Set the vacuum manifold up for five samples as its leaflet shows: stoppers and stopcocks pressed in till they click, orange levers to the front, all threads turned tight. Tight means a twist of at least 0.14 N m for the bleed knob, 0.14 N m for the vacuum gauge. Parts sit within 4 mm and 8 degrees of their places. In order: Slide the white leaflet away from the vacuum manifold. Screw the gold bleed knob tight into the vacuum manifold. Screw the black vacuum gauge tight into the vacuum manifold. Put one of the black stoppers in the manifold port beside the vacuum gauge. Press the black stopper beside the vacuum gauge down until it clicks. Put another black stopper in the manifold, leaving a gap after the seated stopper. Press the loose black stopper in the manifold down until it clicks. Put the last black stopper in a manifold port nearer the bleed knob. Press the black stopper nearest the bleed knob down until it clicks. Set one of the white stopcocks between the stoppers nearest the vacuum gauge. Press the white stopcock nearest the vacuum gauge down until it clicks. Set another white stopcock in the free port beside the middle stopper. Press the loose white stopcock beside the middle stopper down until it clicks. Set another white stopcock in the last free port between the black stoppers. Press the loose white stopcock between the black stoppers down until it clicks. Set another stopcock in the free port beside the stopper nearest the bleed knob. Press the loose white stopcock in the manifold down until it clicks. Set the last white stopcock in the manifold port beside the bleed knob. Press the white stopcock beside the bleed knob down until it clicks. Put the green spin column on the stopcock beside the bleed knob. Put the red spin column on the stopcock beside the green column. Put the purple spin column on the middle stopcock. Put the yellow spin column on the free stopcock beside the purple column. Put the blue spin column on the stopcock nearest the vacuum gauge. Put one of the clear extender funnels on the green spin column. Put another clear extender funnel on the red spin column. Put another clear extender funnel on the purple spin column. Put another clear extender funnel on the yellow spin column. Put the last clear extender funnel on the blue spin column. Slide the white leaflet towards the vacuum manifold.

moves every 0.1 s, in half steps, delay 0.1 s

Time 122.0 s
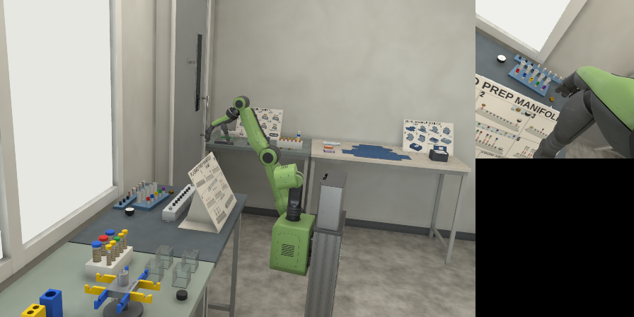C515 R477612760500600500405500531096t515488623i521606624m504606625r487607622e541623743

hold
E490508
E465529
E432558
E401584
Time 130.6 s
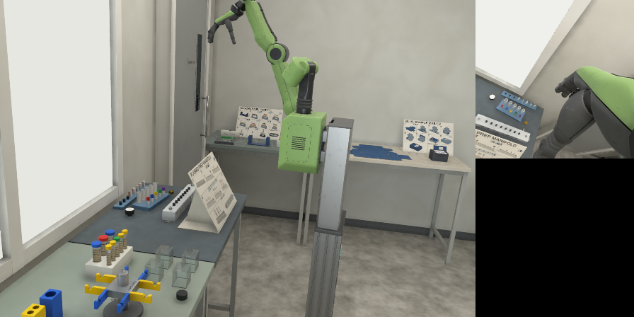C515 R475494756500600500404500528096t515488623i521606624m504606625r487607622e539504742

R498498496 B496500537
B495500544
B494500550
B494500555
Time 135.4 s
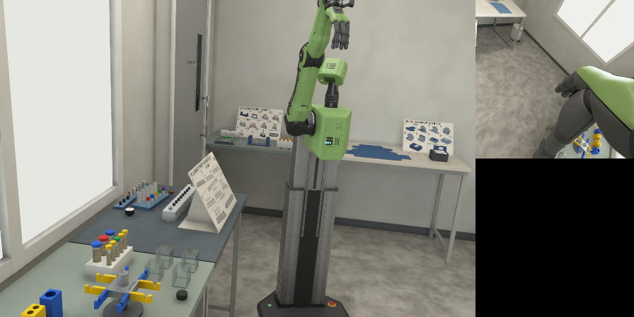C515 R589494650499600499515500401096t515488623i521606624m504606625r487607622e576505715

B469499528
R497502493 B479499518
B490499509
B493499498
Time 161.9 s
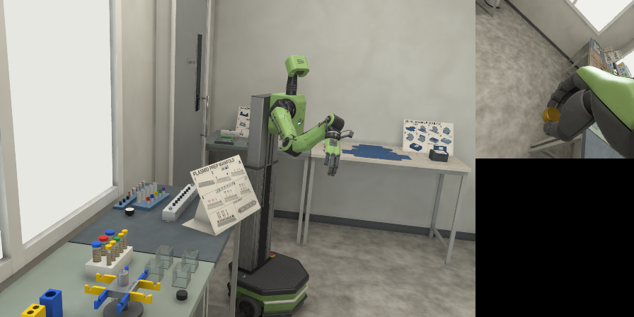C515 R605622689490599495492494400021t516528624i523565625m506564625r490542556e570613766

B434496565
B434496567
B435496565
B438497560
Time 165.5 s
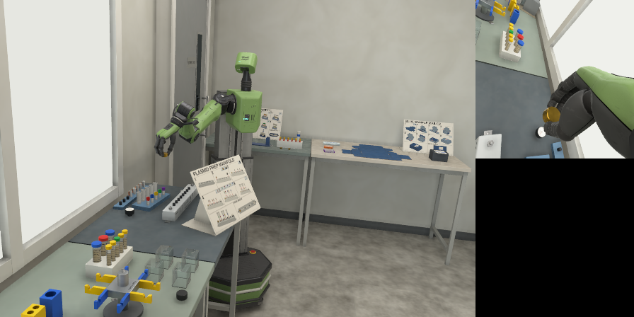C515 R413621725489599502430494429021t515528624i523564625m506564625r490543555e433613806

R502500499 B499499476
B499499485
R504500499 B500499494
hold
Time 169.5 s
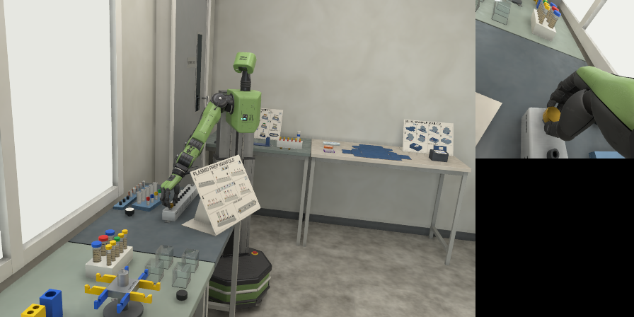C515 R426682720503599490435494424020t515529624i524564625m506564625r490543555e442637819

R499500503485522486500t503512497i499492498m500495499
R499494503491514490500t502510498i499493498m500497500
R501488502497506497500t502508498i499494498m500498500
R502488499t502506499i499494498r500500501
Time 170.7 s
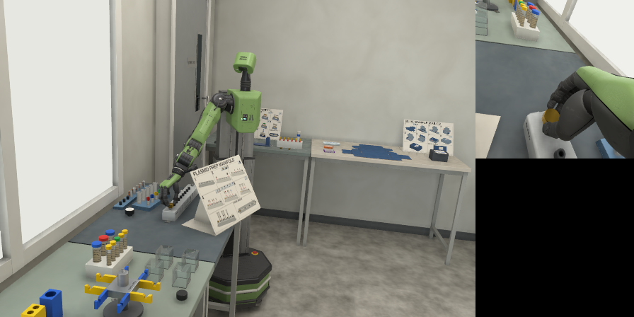C515 R426681720509598480425494434024t516526625i524565625m506565626r490542557e441638821

R500506479503490503500t500496500i500504500m500505500
R500502460506484506500t499493500i500509500m500509500r500499504
R494500456506482506500t499494500r500498506
R486500463506484506500r500498507
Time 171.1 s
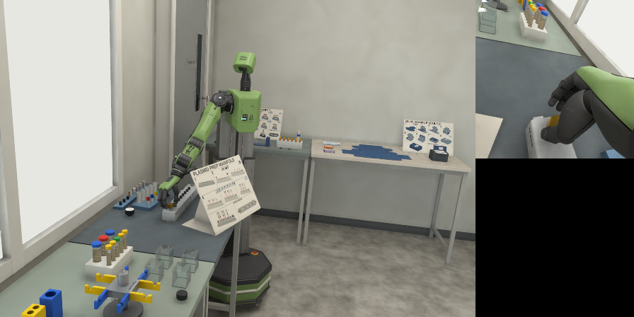C515 R426682714508599485432494427042t516517625i524574625m506574626r490541560e445632813

R478502478506488506500r500499505
R476500491506490506500t498503499
R475500500505492509500t496504499r500500502
R475500506505492509500t493505499
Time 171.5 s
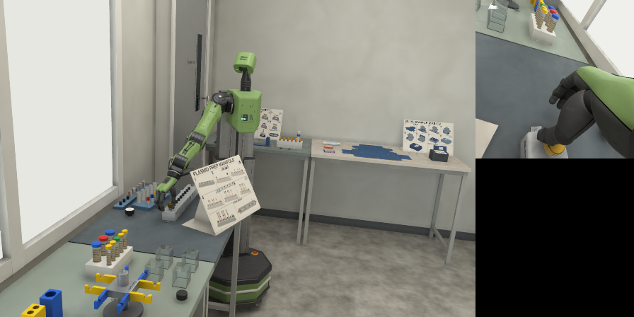C515 R423682710504599489438494421045t522516624i524575625m506576626r490540565e446625808

R473502515507494508500t490504499
R478506522507496508500t487501500
R490508526507494508500t485495500
R504510526507492508500t488491501
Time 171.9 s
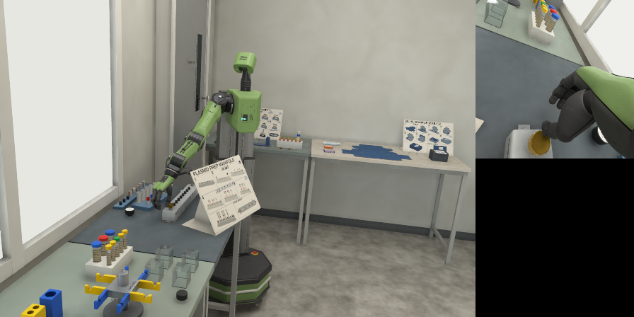C515 R418682714499600494441494419035t513526623i524575625m506576626r490540566e444627810

R519506519t494491501
R523500512t503496501
R525500505500496500500t506499501
R526500496500494500500t509500501
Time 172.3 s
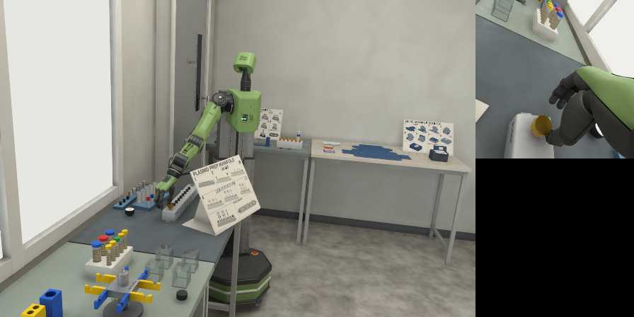C515 R421683717496600495444494417043t507518624i524575625m506576626r490540566e443631813

R527500485500492500500t510501500
R526500477500490500500t512502500
R518498471500492500500t514506500
R503498470499494498500t512512500
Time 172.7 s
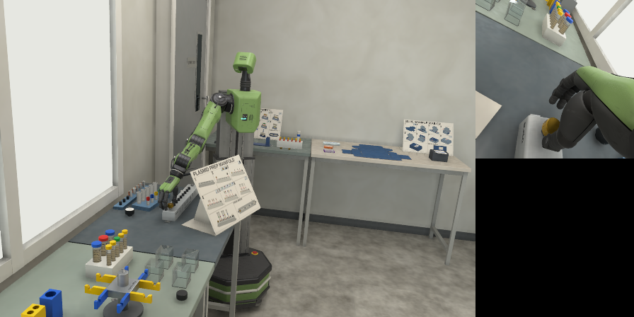C515 R426683713497600496450495414050t517510625i524575625m506576626r490540566e447629810

R486500477t505512499
R477500488t500506500
R477498499498502501500t495500500
R475498506498504501500t492498501
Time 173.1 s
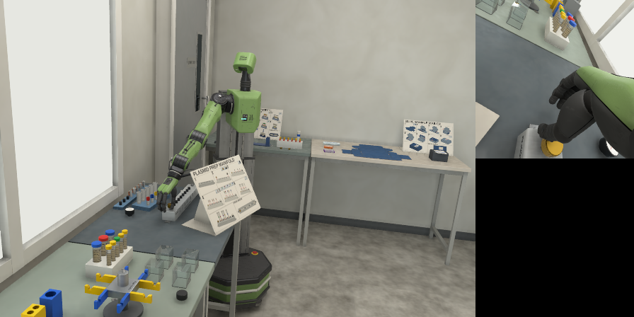C515 R424683710497600495451494413038t524522624i524575625m506576626r490540566e448622805

R471502515501508502500t490496500
R472502524503510501500t488494500
R483506531502510499500t486491500
R498508532502508499500t486487501
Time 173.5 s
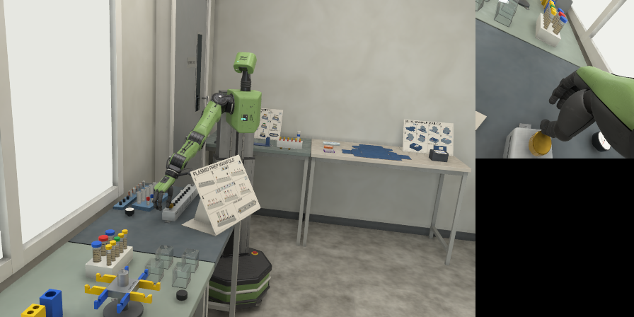C515 R418682713497600495445494417033t516528623i524575625m506576626r490540566e444626809

R514506525t491485501
R523502512t498491501
R526502502500496500500t505500500
R524500496500492500500t507504500
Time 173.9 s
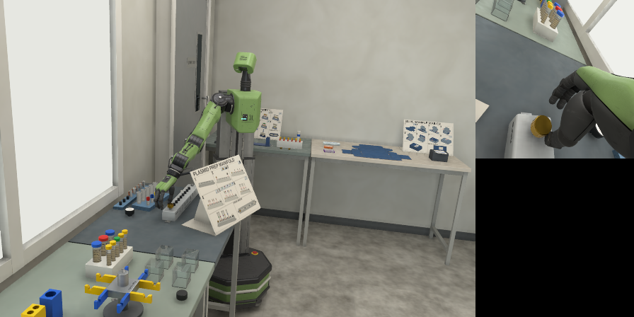C515 R422683716497600496444495417047t508514624i524575625m506576626r490540566e444631813

R525498488500490500500t508505500
R522498478498490501500t510506501
R514498472497492499500t511509500
R503498470497494499500t510513500
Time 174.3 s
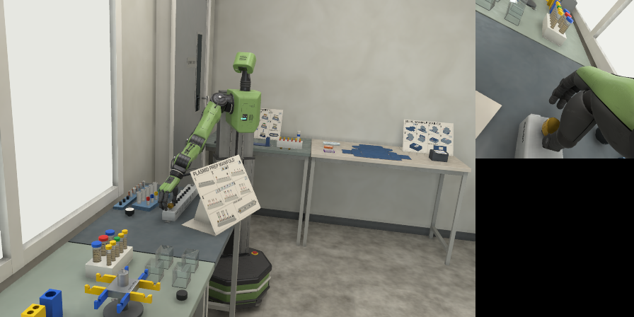C515 R426683714497600495450494414051t515509625i524575625m506576626r490540566e447629810

R486500475500496500500t506515499
R477500486t501512499
R476498497500502500500t499506499
R477498505500506500500t496502500
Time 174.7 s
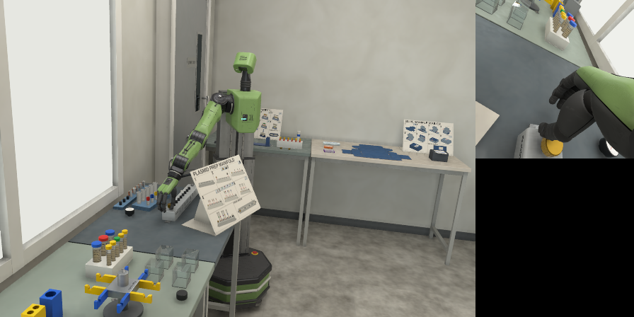C515 R423683710497600495451494413035t523525624i524575625m506576626r490540566e448622805

R473500515500508500500t493498500
R476504523500510500500t492495501
R485506526500510500500t490492501
R498506528500506500500t490488501
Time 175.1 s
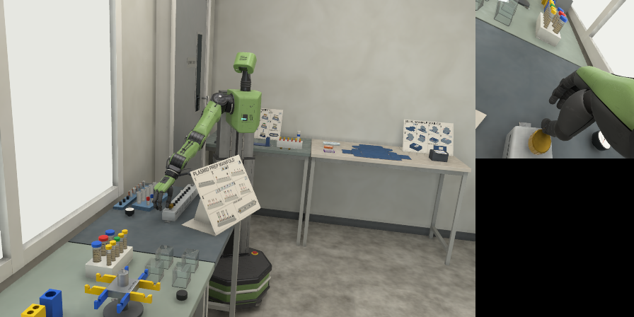C515 R419682713497600495445494417030t518530623i524575625m506576626r490540566e444626809

R514506525t493486501
R523504518t497485501
R527502506502498499500t501487501
R528502497500494500500t504490501
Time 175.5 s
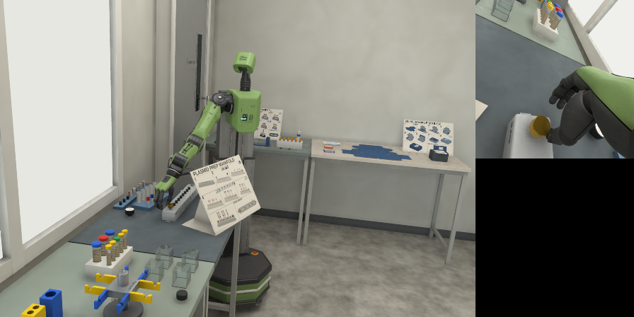C515 R421683716496600495444494417044t507517623i524575625m506576626r490540566e444631813

R529500486500492500500t506494501
R525500479500490500500t509499501
R513498475500492500500t510504501
R501500477500494500500t509509501
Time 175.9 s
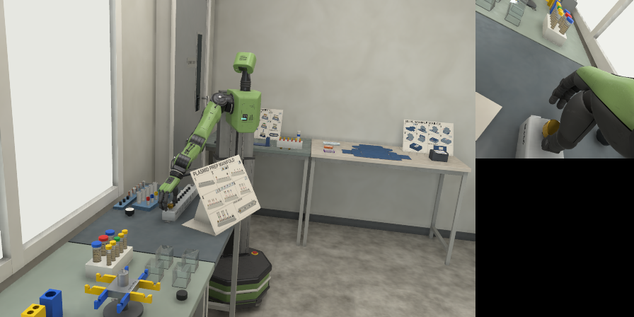C515 R426683713497600496450495414054t513506624i524575625m506576626r490540566e447628810

R489498478t506512501
R482498485t502514500
R475498495498502501500t498513499
R472500505498504501500t495510499
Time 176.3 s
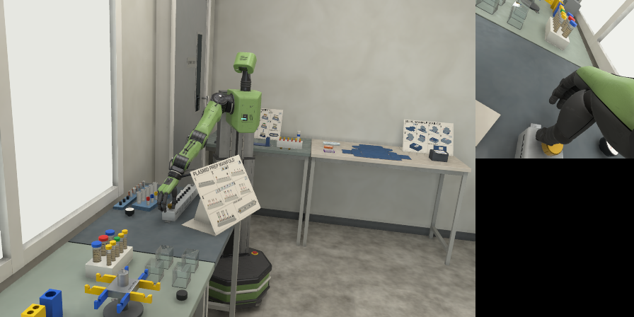C515 R424683710497600495451494413042t524518625i524575625m506576626r490540566e448622806

R471502514500508500500t492506499
R473504521500510500500t490501500
R484506528503510501500t489496500
R498506528503506501500t490491501
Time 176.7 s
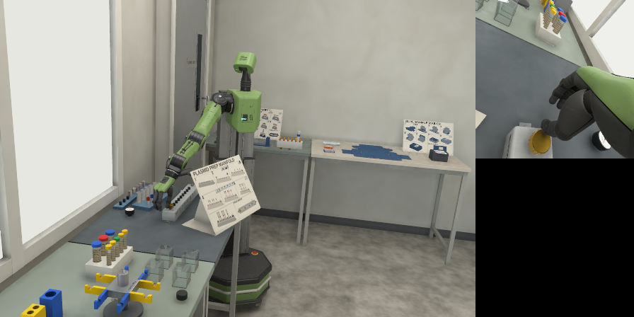C515 R419683713497600495445494417031t517530623i524575625m506576626r490540566e444626809

R514504523t493489501
R523502513t497489501
R527502504500498500500t500491501
R528500495500494500500t504492501
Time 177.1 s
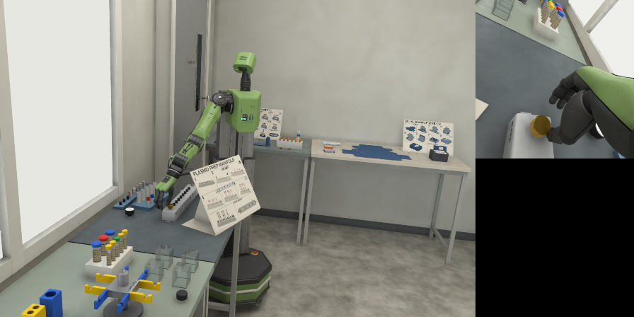C515 R421683716496600496445494417041t506519624i524575625m506576626r490540566e444631813

R529500486500492500500t507494501
R525498479499492498500t510498501
R515498474497492499500t512503501
R502498472498492501500t511508501
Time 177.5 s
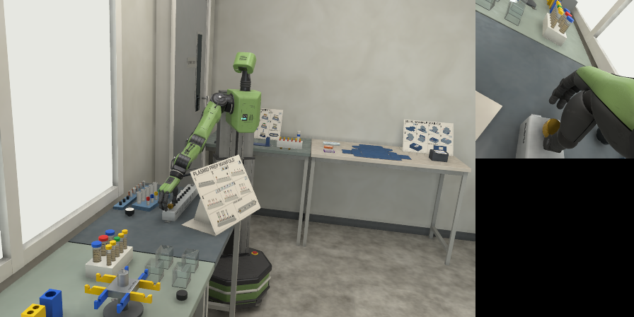C515 R426683713497600495450495414053t512507624i524575625m506576626r490540566e447628810

R486498477t507511500
R479498486t503513499
R476500497500502500500t499510499
R472500505500504500500t496509499
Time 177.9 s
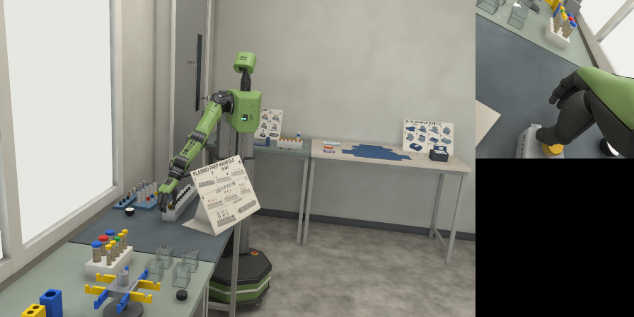C515 R424683710497600495451494413043t524518624i524575625m506576626r490540566e448622806

R470500512500508500500t493506499
R471500520500510500500t491505500
R477504526501510502500t489501500
R486508530503508501500t487494501
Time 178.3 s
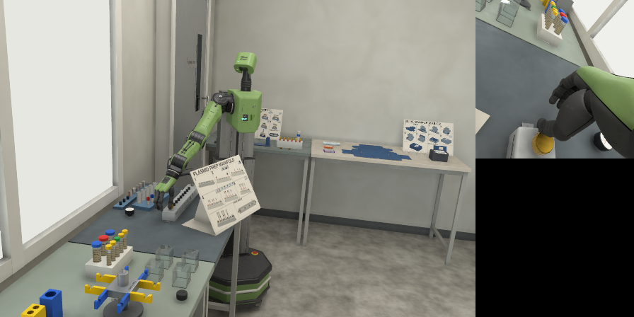C515 R420682712497600494445493417029t525531622i524575625m506576626r490540566e445626809

R497510522t484489502
R507508510t486485502
Rt492487501
Rt501495500
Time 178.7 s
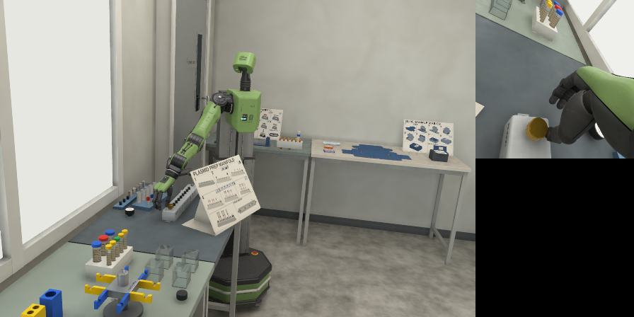C515 R419683716497600496444494418042t508518624i524575625m506576626r490540566e444629811

R502500499t506499500
R500500500t507502500
R504500501t507502501
R513500506t507502501
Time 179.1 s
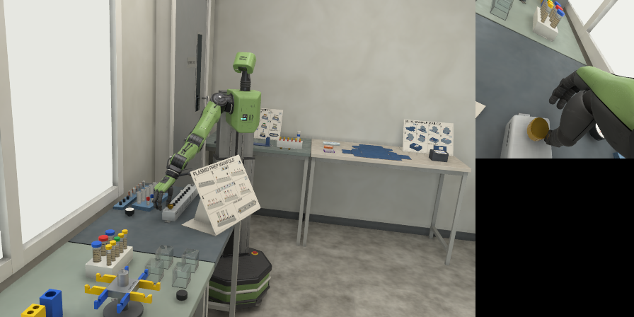C515 R419683716497600496444495417043t510517624i524575625m506576626r490540566e444629811

R523500505498498501500t508502501
R529500499500496500500t509500500
R530500490499494498500t511498501
R534498483499492498500t514496501
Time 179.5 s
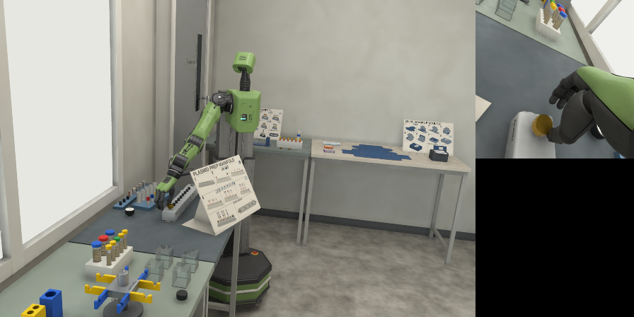C515 R422684716496600496446495416038t505522623i524575625m506576626r490540566e444630812

R532498475497492499500t518495501
R524498471497492499500t524497501
R516496472497494499500t528501502
R511496475t532507502
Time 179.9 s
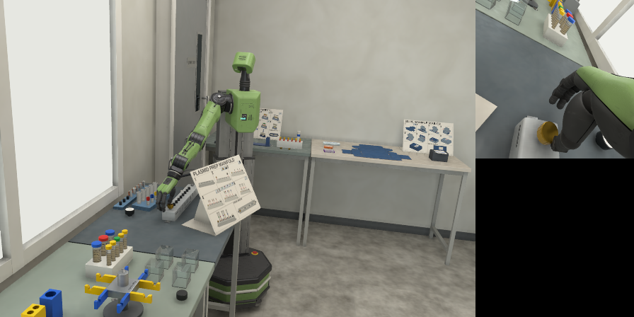C515 R423684712496600496452495412053t497508622i524575625m506576626r490540566e447624807

R501494483t535513502
R492494490497506499500t537519501
R489496497497512499500t538524500
R489496504496514499500t535529498
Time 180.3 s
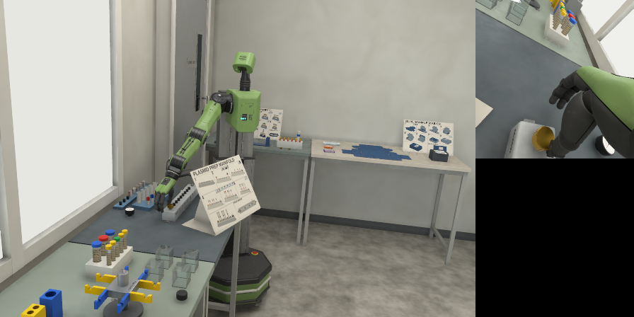C515 R420684712497600497452496413058t505502623i524575625m506576626r490540566e447619804

R493496511496516499500t532532497
R499496515496516499500t529534495
R507496515t527534494
R516496512t525532493
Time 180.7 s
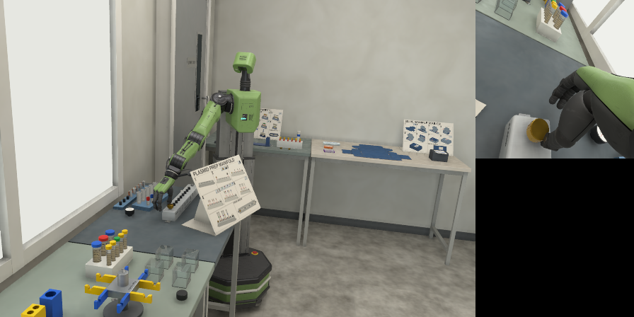C515 R419684716496600497446495416046t514514624i524575625m506576626r490540566e444628810

R524494503t524528493
R531494492497500497500t523524493
R537486492498496501500
R542470505499494504500t523518494
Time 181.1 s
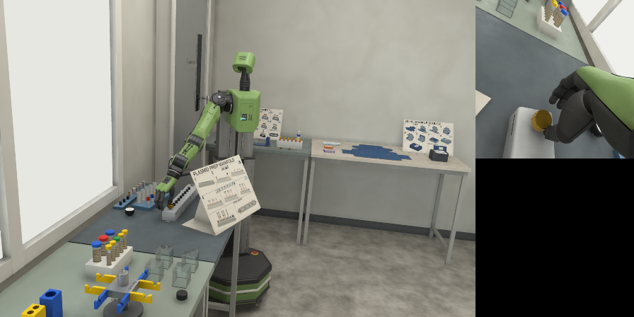C515 R421684718495600498447495415034t513526623i524575625m506576626r490540566e444632813

R539462510500492506500t525515495
R536464501501488508500t524510496
R520476496503486510500t516511495
R498496501507486510500t489489503
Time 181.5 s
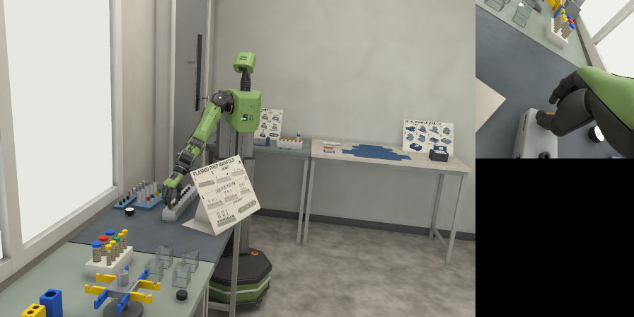C515 R429679719489599499456494410022t537538619i524575625m506576626r490540566e444635816

R489500504506486511500t481482505
R491500505504484511500t481483504
R501500502504484511500
R506502500504482511500
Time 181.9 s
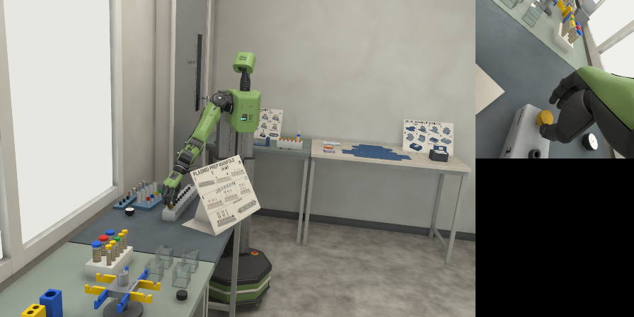C515 R426679720481598501467494406041t517520624i524575625m506576626r490540566e443635817

R508506498504480513500
R504512499505474515500
R504516499502478514500
R504522501501486508500t499500500
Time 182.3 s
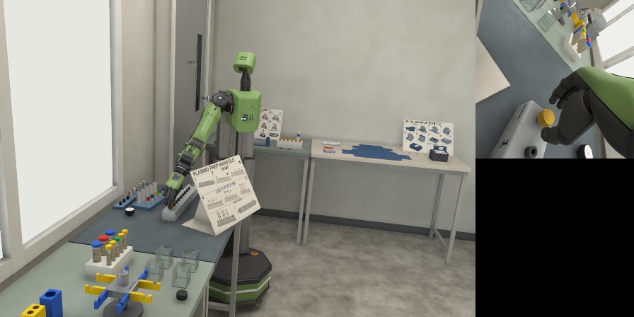C515 R427681720471596499483494402042t516519624i524575625m506576626r490540566e444637818

R504518501
R503510501
hold
hold
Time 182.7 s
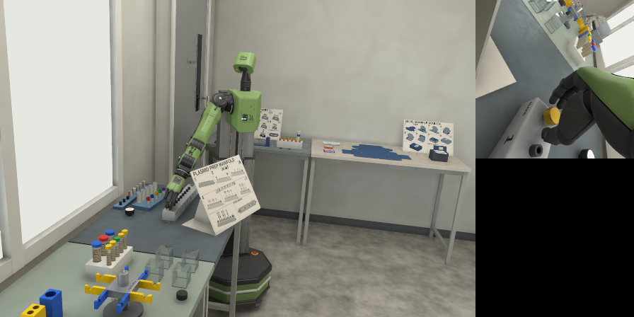C515 R427683720470595499486494401042t515518624i524575625m506576626r490540566e444637818

hold
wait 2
R501500497500500500500
hold
hold
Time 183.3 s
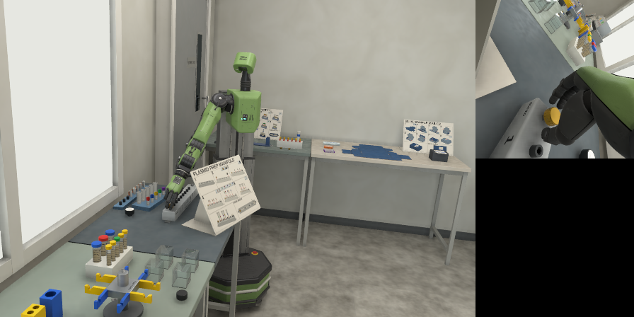C515 R427683719470595499486494401042t515518624i524575625m506576626r490540566e445637818

hold
R501500504t500508500i500491500m500491500
R502502506t500512500i500488500m500487500
Rt500508500i500492500m500492500
Rt501507499i499497499m500497498r500500499
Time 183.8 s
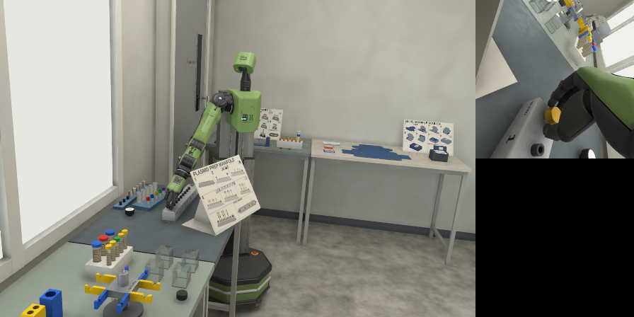C515 R427684720470595498486494401024t515528624i524566626m506567626r490540566e444638818

Rt501514496i499494498m500493496r500500497
Rt502523491i498489496m500488494
Rt502524491i498488496r500500497
Rt501516495i499490498m499489497r500500497
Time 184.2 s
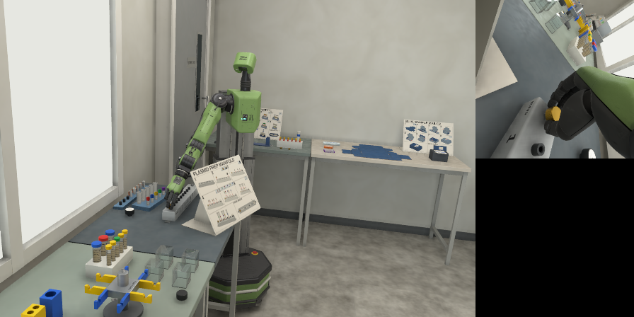C515 R427684720470595499486494401020t516531623i524565625m507567625r490540563e444638818

Ri499491498m499490497
Rr500500497
Rr500501497
R500500500499502498500
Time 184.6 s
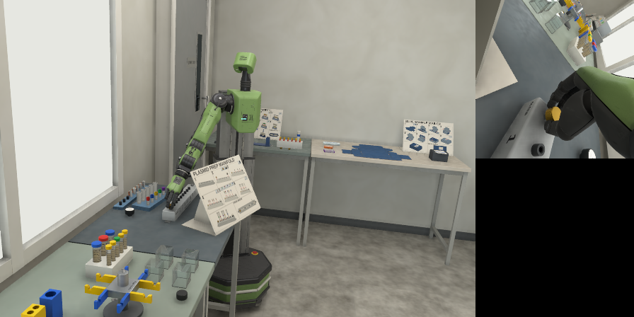C515 R427684720470595499486494401020t515530624i524564625m506566625r490541559e444638818

R498498501499510492500r500501497
R498498501498520486500
R496498501496526482500
R496498501494526483500t502519494i498491497m500489496r500501499
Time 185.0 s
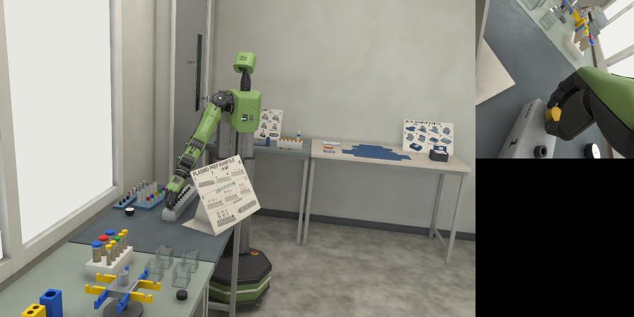C515 R428684720478598500473494404020t514530623i524564625m506566625r490542556e445637817

R494498502494526483500t504522492i498490496m500487495
R495498504494526483500t505525491i498489496m500486494
R495498504493526483500r500501500
R495498504491526484500t507524491
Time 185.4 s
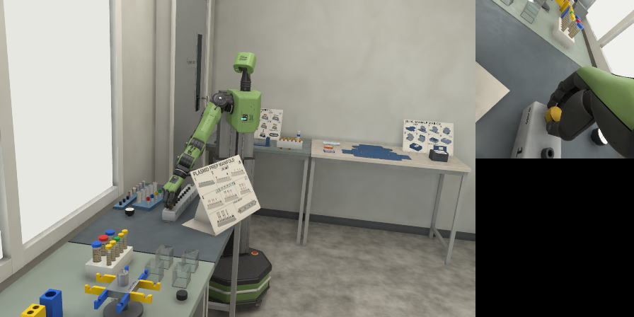C515 R427684720490600498455494411019t511531623i524563625m507566625r490543556e444636817

R495498504491526484500m499486495
R496498506491526484500
R496498506489526485500
R496498506489524485500t510524491
